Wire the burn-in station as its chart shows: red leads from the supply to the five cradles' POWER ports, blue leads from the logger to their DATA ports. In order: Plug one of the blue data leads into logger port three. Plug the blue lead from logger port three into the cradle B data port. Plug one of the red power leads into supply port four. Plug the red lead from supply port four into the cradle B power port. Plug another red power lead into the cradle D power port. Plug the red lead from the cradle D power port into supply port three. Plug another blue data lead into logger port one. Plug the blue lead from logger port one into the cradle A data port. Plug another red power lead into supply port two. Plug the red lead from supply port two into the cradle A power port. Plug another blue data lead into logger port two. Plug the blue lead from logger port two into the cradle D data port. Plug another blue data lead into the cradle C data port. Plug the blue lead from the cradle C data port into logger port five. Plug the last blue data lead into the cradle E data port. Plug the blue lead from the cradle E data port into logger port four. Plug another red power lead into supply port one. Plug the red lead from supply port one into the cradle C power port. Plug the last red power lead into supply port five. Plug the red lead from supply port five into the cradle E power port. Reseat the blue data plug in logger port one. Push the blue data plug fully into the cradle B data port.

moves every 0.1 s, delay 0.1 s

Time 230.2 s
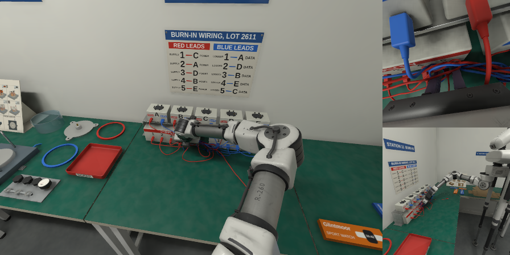C539 R500655411508585553599500485024e554571321 E507539

R499489492
R498479484e508483492
R496469476e510473488
R496462470500501500500e512469484
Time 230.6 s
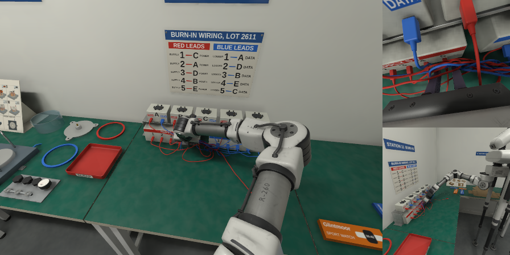C539 R499649406508585553599500485025e555567319 E507539

R503460463500506500500e513467480
R513463457500514500500e517477478
R526475454500525500500e518489480
R537487455499533500500e516494483
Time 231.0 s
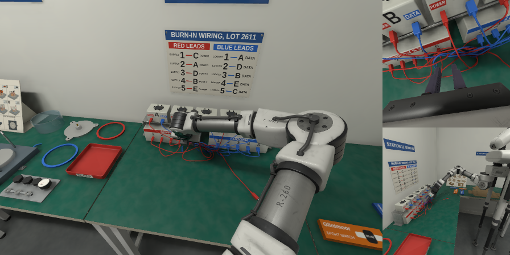C539 R502634391515584552596500471025e561555311 E507539

R544497459499538500500e511495487
R548503461499541500500e509497489
R549508463500542499500e509501491
R549510465500542499500e509503491
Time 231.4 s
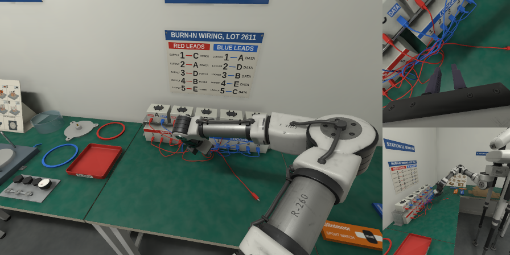C539 R521633374540584536566501425025e567553304 E507539

R549511466499542500500e512507489
R549510466499542500500e513507487
R549510466499541500500e515507484
R548511466499541499500e515507483
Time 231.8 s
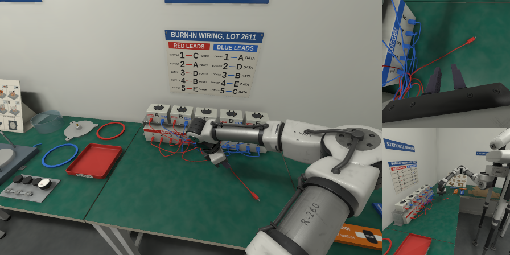C539 R539636361553584511519501402025e572555299 E507539

R547514467499541499500e514504482
R546518467499540500500e514508482
R542524470500536500500e515515482
R535531475500531500500e514521485
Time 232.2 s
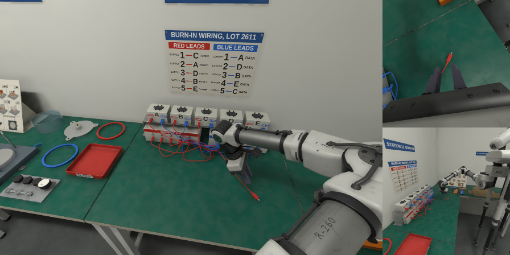C539 R561643345548584475455500411025e578558292 E507539

R522531485500519500500
R509525494500508500500
R501514499
hold
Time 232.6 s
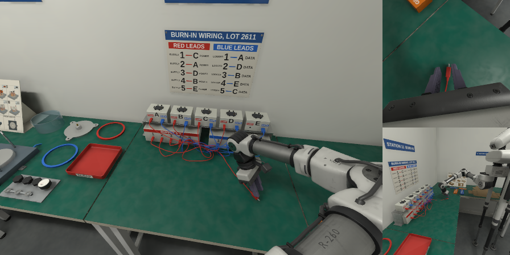C539 R569655339541584465435500424025e583566288 E507539

hold
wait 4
R499500501
hold
hold
